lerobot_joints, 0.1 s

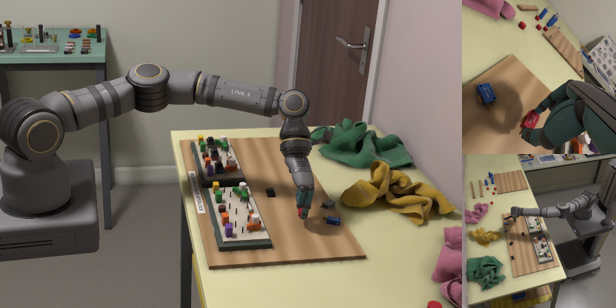R joints -29 79 -77 58 38 75 79, 590 -123 45, 0 0 -100, -16 -99 0, 13, tips 12 21 104, 13 57 105, 5 37 53. Torso joints 507. Base. Camera 169 -1134 676, 23 88 -43, 97 -23 4
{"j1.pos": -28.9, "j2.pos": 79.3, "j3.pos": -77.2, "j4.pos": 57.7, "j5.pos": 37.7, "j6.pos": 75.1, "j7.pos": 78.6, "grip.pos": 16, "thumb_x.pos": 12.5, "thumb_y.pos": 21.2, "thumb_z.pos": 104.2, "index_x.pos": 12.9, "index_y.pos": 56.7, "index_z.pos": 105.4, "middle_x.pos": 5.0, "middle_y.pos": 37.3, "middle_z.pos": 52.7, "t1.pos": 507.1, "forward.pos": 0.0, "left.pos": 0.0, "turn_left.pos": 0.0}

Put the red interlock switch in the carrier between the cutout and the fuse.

{"j1.pos": -33.7, "j2.pos": 75.9, "j3.pos": -77.1, "j4.pos": 67.0, "j5.pos": 38.2, "j6.pos": 66.1, "j7.pos": 66.1, "grip.pos": 0, "thumb_x.pos": 13.9, "thumb_y.pos": 31.3, "thumb_z.pos": 101.5, "index_x.pos": 14.1, "index_y.pos": 47.0, "index_z.pos": 102.3, "middle_x.pos": 5.0, "middle_y.pos": 36.9, "middle_z.pos": 53.4, "t1.pos": 507.2, "forward.pos": -0.1, "left.pos": 0.1, "turn_left.pos": 0.0}
